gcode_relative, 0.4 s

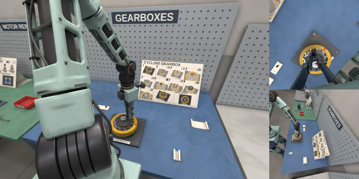R 394 36 100, 0 0 -100, -59 -81 0, 14. Base. Camera -72 -148 584, 80 25 -54, 28 -96 -3

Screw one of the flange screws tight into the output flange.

G91 G1 X1.2 Y4.8 Z0.4 A-0.1 B0.0 C37.8 S14.0
